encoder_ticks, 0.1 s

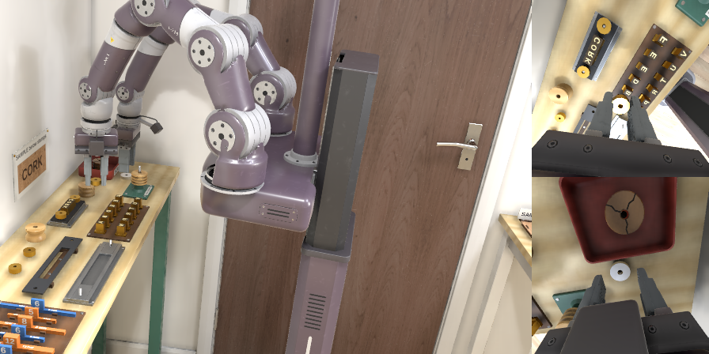R joints 8 39 32 83 0 25 -16, 472 -250 861, 1 0 -100, 14 -99 0, 50. L joints -20 23 30 95 0 31 137, 420 58 944, 0 0 -100, -89 -46 0, 25. Torso joints 747. Base. Camera -162 1267 1529, 13 -92 -38, -97 -19 12
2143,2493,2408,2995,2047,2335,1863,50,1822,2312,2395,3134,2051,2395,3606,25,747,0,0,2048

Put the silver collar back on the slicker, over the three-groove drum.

2143,2505,2410,2988,2047,2328,1865,50,1822,2312,2395,3134,2051,2396,3606,0,747,0,0,2048
